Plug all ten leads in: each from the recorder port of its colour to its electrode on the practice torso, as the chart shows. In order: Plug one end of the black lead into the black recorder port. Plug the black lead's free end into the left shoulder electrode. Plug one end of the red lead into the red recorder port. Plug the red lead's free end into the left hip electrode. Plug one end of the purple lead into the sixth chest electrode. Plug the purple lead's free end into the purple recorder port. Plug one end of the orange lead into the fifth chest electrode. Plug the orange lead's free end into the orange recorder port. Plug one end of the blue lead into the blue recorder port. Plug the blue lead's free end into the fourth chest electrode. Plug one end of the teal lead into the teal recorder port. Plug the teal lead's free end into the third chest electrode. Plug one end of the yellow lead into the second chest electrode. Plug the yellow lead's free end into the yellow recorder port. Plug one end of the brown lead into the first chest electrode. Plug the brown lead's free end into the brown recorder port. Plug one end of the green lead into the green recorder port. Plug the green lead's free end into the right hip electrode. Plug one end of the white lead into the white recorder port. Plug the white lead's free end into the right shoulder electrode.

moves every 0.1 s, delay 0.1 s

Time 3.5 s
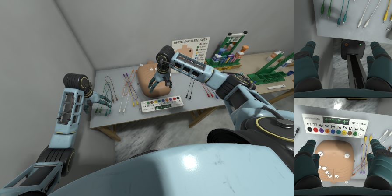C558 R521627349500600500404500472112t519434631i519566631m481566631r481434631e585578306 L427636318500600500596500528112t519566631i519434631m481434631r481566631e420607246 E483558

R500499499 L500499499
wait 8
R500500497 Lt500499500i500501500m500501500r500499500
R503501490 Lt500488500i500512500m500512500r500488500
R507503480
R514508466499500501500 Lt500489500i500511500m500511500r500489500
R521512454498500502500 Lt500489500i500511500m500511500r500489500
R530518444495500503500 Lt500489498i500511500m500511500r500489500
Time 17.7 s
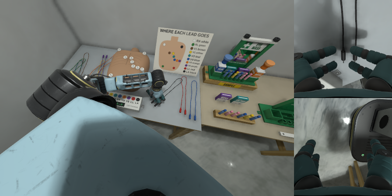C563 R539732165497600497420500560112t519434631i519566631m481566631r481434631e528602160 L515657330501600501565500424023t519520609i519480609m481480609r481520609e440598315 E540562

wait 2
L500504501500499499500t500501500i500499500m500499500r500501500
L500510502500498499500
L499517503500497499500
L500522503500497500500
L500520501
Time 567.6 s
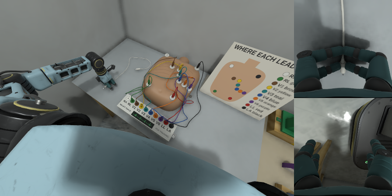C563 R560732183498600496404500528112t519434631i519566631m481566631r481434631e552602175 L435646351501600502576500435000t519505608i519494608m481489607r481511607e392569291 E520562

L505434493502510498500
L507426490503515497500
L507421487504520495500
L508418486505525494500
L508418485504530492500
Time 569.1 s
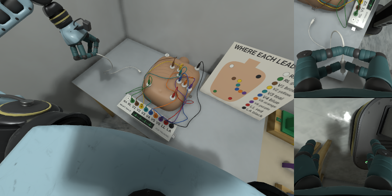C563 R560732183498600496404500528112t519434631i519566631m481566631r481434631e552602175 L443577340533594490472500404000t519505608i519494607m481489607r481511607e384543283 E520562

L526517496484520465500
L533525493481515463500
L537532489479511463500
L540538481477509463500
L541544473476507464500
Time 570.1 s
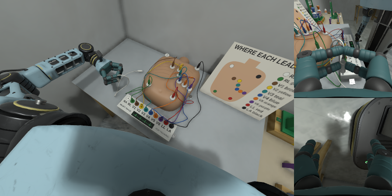C563 R560732183499600496404500528112t519434631i519566631m481566631r481434631e552602174 L469600324577518439438501422000t519505608i519494607m481489607r481511607e393571291 E520562

L518540478494501493500
L510529488
L505519494499500499500
hold
L501504499
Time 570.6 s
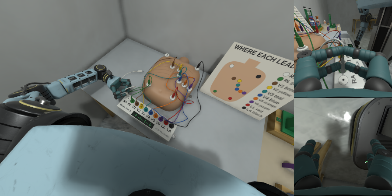C563 R560732183498600496404500528112t519434631i519566631m481566631r481434631e552602175 L476615315577503437437501423000t519505608i519494607m481489607r481511607e398583290 E520562

hold
hold
hold
hold
L501503499502500502500
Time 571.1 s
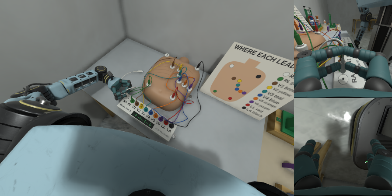C563 R560732183498600496404500528112t519434631i519566631m481566631r481434631e552602175 L476616315577503437437501423000t519505608i519494607m481489607r481511607e399583290 E520562

L501507499503500503500
L502510498503500504500
L502511498503500503500
L502510499
L501509499
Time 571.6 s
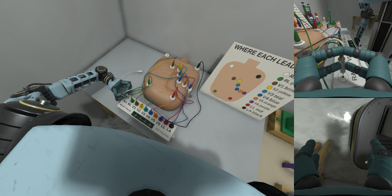C563 R560732183498600496404500528112t519434631i519566631m481566631r481434631e552602175 L477619314577507437437502423000t519505608i519494607m481489607r481511607e399583290 E520562

L500507499501500501500
L500506499
hold
hold
hold
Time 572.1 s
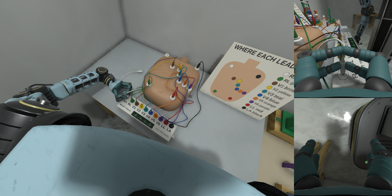C563 R560732183498600496404500528112t519434631i519566631m481566631r481434631e552602175 L477621314577508437437502423000t519505608i519494607m481489607r481511607e399584290 E520562

L500503500
L499504501
L498506502
L498508502
L499508502
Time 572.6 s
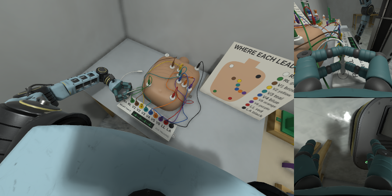C563 R560732183498600496404500528112t519434631i519566631m481566631r481434631e552602175 L476622315577509437437502423000t519505608i519494607m481489607r481511607e400584290 E520562

L499509501
L500510500
L500510500
L500509500
L500508500
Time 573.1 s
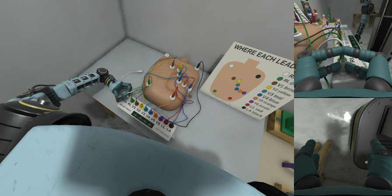C563 R560732183498600496404500528112t519434631i519566631m481566631r481434631e552602175 L476624315577509437437502423000t519505608i519494607m481490607r481511607e401586290 E520562

hold
hold
hold
L501502499i500513489
L501498499t500497496i500507493m500507494r500492494
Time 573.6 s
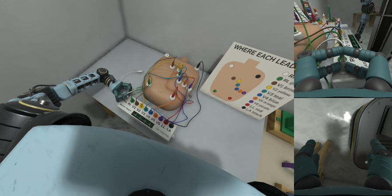C562 R560732184498600496404500528112t519434631i519566631m481566631r481434631e552602175 L476625316577510437437503423000t519505608i519494607m481490607r481510607e401586291 E520562

L501497499t500507500i500496499m500499500r500501500
L500498500t500513501i500489501m500493502r500507502
L497498502t500513502i500487502m500492502r500508502
L494498505i500489502m500492502r500508502
L489497509t500503501i500495501m500496501r500504501
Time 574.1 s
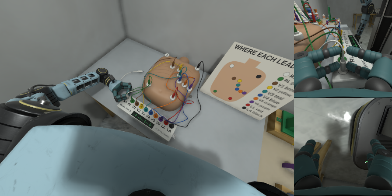C563 R560732183499600496404500528112t519434631i519566631m481566631r481434631e552602174 L476624315577509437437502423013t519515609i519486608m481485608r481515608e401585290 E520562

L487495511m500499500r500501500
L489486510501501502500m500501500
L494477509503501504500
L500470512507501508500
L504468517509502511500
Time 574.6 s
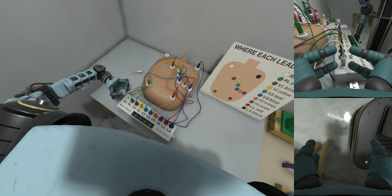C563 R560732183498600496404500528112t519434631i519566631m481566631r481434631e552602174 L472621319577510437436502423021t519519609i519481609m481482609r481519609e400583291 E520562

L506474522511502513500
L506481525511502513500
L506489524510502512500
L505494519508502509500
L504497513505501506500
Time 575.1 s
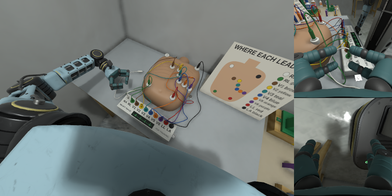C563 R560732183498600496404500528112t519434631i519566631m481566631r481434631e552602174 L473612327572530437434502425021t519519609i519481609m481482609r481519609e399578295 E520562

hold
hold
hold
hold
hold
hold
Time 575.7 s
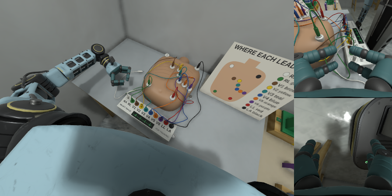C563 R560732183498600496404500528112t519434631i519566631m481566631r481434631e552602174 L474612330570537438433501426021t519519609i519481609m481482609r481519609e401578297 E520562

hold
L501501498
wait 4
L501499500502504502500
L501499500504509504500
L502498500507517506500e517499518
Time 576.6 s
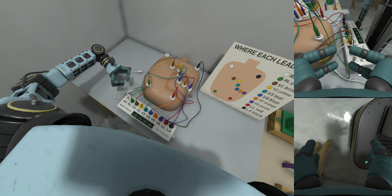C563 R560732183498600496404500528112t519434631i519566631m481566631r481434631e552602174 L474612330569537438433501426021t519519609i519481609m481482609r481519609e401578297 E520562

L502498500510524508500
L503498500513530510500
L504498501517534511500e530488530
L504498501520535511500e526478530
L504497503522536510500e523470529
